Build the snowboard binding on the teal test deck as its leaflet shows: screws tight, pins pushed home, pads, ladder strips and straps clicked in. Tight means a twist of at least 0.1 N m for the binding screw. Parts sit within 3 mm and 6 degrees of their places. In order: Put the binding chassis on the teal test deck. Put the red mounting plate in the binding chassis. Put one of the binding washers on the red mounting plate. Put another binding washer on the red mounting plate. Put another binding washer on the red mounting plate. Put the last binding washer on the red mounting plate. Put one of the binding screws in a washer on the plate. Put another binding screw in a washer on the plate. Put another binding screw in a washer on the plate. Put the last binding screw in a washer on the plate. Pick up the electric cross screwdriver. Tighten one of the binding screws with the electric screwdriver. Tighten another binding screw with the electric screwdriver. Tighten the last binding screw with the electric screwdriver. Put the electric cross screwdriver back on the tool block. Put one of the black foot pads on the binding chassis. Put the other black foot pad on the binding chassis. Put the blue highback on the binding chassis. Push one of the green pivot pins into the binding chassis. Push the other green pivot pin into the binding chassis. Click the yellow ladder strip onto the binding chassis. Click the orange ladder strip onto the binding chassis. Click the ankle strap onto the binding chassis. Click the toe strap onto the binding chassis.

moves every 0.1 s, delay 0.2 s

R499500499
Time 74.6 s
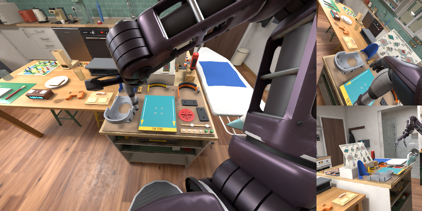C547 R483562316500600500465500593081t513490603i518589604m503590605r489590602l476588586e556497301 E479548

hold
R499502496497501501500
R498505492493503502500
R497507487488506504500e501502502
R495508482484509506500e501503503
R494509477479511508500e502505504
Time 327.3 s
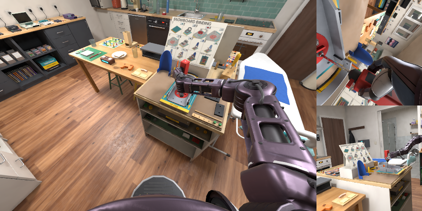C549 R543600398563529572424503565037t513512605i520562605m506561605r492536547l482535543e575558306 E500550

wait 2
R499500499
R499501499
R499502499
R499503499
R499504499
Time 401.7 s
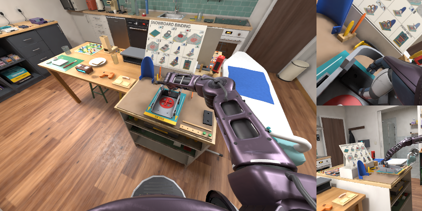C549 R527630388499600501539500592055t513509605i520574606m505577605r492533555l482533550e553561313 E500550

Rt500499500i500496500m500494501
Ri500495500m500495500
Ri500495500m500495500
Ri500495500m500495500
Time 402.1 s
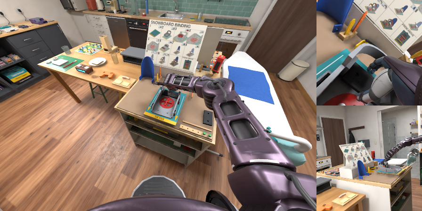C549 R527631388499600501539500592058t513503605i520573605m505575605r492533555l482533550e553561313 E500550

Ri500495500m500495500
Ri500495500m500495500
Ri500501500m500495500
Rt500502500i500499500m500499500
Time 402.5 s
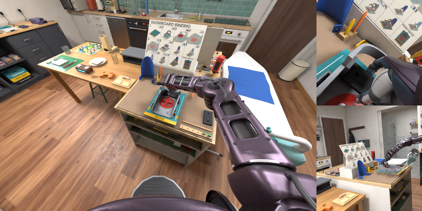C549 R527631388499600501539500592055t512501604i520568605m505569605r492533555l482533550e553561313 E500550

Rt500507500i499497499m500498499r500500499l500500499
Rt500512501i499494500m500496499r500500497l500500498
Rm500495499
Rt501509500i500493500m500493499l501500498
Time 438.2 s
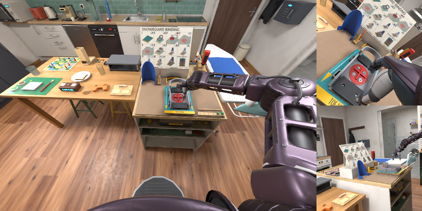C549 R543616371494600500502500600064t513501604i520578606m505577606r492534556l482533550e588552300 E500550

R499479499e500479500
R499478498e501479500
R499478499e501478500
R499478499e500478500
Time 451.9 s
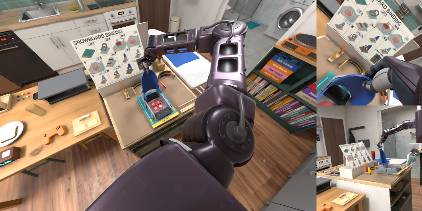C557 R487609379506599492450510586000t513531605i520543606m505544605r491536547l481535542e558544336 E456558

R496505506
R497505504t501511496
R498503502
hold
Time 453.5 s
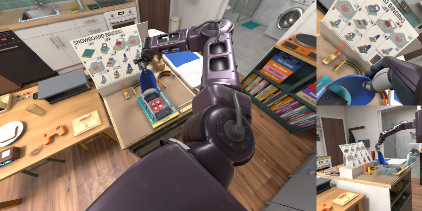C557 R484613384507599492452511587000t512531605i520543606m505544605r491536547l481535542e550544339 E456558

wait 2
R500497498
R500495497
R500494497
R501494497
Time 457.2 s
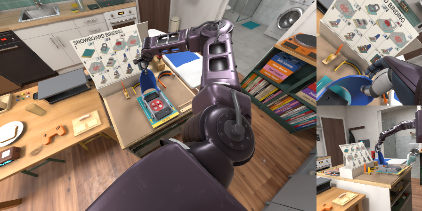C557 R484613384507599491452511587025t512520605i520558605m505558605r492534555l482532550e550545339 E456558

Rt500505500i500496500m500495500
Rt500505500m500495500
Rt500505500i500496500m500495500
Rt500505500i500496500m500495500
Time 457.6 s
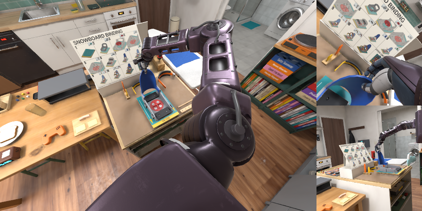C557 R484613384507599491452511587014t512527605i520554605m505552605r492534555l482532550e550545339 E456558

Rt500505500i500496500m500495500
Rt500506500i499496500m500495500
Rt500500499i499496500m500500499
Ri500496500
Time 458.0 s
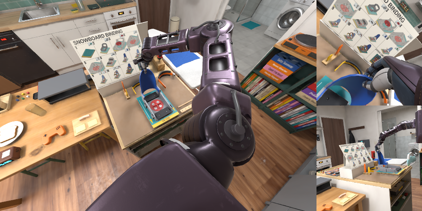C557 R484613384507599491452511587004t512531605i520549605m505546606r492534555l482532550e550545339 E456558

Ri500496500m500500499
Rt500502499
Rt501508498i499500499m500498499
Rt501513496i499498498m500496498r500500498l500501498
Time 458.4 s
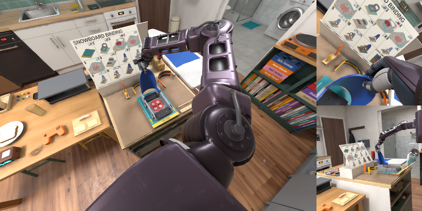C557 R484613384507599491452511587003t512530605i520545605m505547605r492534555l482532550e550545339 E456558

Rt501513496i499497498m500496498l501500498
Rt501511497m500495498r500500497
Rt501510497l501501498
Rr500500498l501500498
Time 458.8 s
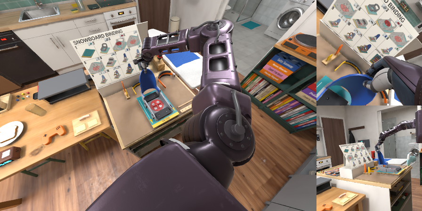C557 R484613384507599491452511587000t512533604i520546605m506546605r492534554l482533548e550545339 E456558

Rr500500498
Ri499495498r500500498l500500498
hold
R500497498r500500498l500500498
R500495498
R500494499
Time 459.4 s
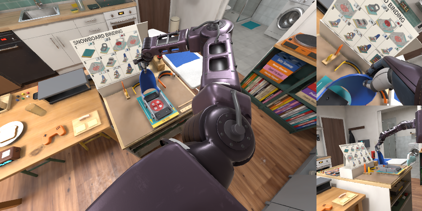C557 R484613384507599491452511587000t512533604i520546605m506546605r492534550l482533545e550545339 E456558

R500495498r500501498l500501499
hold
R499497498
hold
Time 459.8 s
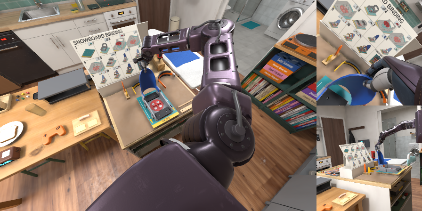C557 R484612384507599491452511587000t512533604i520546605m506546605r492534548l482534544e551544339 E456558

hold
R500499499
hold
R500500498
R500501498
R500502498
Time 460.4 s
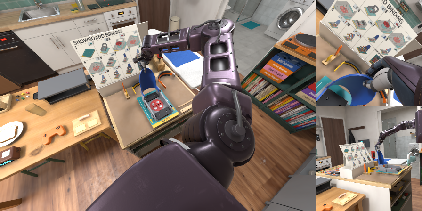C557 R484612384507599491452511587000t512533604i520546605m506546605r492534548l482534543e551544339 E456558

R500502499
R500502499t502509497m499494497r500501499l500501499
R500502498
hold
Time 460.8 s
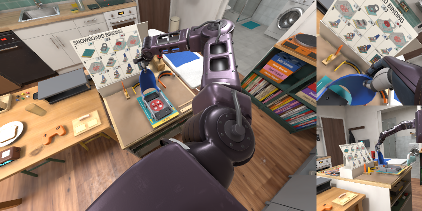C557 R484613384507599491452511587000t512533604i520546605m506546605r492534548l482534543e550545339 E456558

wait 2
Ri499497499m499495498r499501500
Rt501507498i499498499m499496498l500500501
Rt501505498m500497498r500501501
Rt501504499i500498500m500497499r500500502l500499502
hold
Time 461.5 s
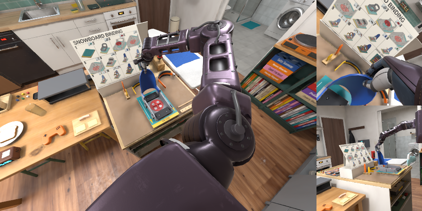C557 R484613384507599491452511587001t512533605i520546605m505546605r491536547l482535543e550545339 E456558

Rt501504499r500499502l501499502
Rt501503499i500499499m500498499
Rt500501500m500499500r500500499l500501500
Rt500499500i500501500m500501500l500500499
Rt500497500i500504500m500503500
Rt500495500i500506501m500506500l500500499
Rt500490500i500510500m500511500r500500502l500500501
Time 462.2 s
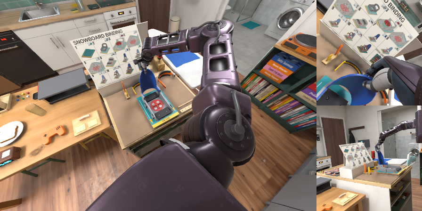C557 R484613384507599491452511587003t512531605i520546605m505547605r492535549l482534545e550545339 E456558

R499500499m500509500r500500503
Rr500499503l501499505
hold
Rr500500502l500500503
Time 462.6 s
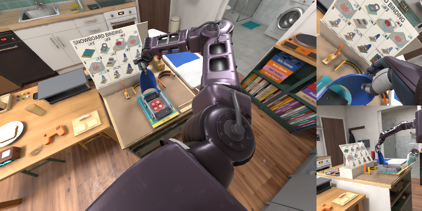C557 R484614384507599491452511587020t512523605i520555605m505556605r492535550l482534545e550545339 E456558

Rr500500502l500500501
Rl500500501
Rr500500502
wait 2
R500493498r500499501
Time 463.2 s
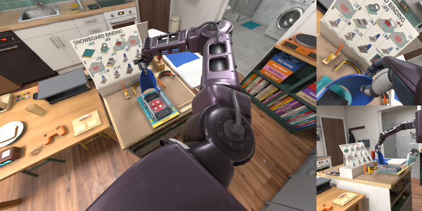C557 R484614384507599491452511587024t512521605i520557605m505558605r492535554l482533549e550545339 E456558

R500487498
R500481498
R500478498e504490498
R500479499
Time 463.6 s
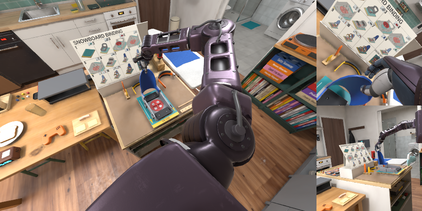C557 R484610384507599491452511587024t512521605i520557605m505558605r492534555l482533549e551544339 E456558

R499484499
R499491499
hold
hold
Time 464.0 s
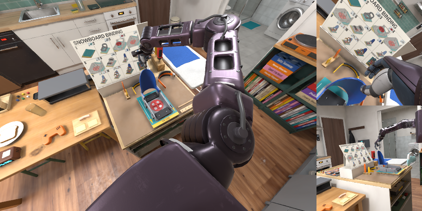C557 R484603384507599491452511587024t512521605i520557605m505558605r492534555l482533549e552541338 E456558

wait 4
R499500499
hold
hold
hold
B500498498
B499491494
B498481487
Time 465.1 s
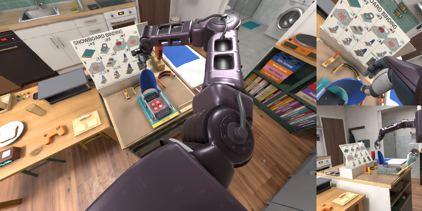C557 R484603384507599491452511587024t512521605i520557605m505558605r492534555l482533549e552541338 E456558

B496472480
B495463474
B494456470
B494452466
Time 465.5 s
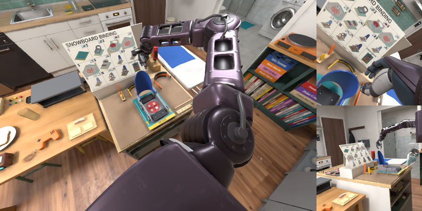C557 R485603385507599492453511587024t512521605i520557605m505558605r492534555l482533549e554541339 E456558

B493449464
B493447463
B493449464
B493452465
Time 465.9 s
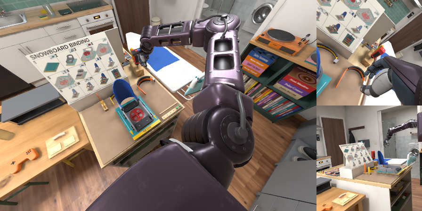C557 R484603384507599491453511587024t512521605i520557605m505558605r492534555l482533549e552541338 E456558

B493456469
B495463474
B496471479
B498479485
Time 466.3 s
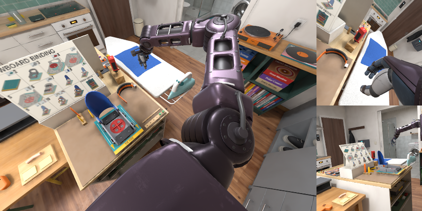C557 R484603384507599491452511587024t512521605i520557605m505558605r492534555l482533549e551541338 E456558

B499488492
hold
hold
hold
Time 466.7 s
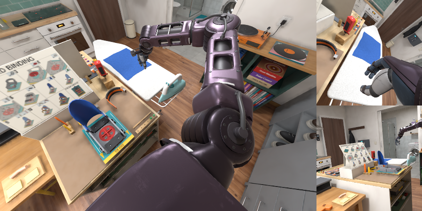C557 R483603384507599491452511587024t512521605i520557605m505558605r492534555l482533549e550541338 E456558

hold
hold
hold
hold
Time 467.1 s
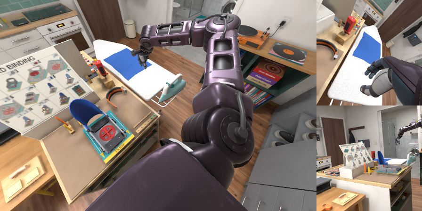C557 R484603384507599492452511587024t512521605i520557605m505558605r492534555l482533549e552541339 E456558

hold
E502500
E518501
E547502
